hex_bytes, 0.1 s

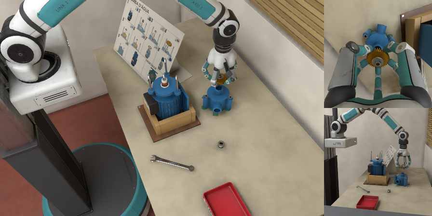R 159 817 781, 0 100 0, -66 0 76, 53, tips 0 -34 147, 33 -11 146, 20 28 146, -20 28 146, -33 -11 147. Base. Camera 973, -6 78 62, 100 8 0

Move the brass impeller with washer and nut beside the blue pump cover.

7FF80589F800800800C2B800800800800800800800800800800800800800800800800800800
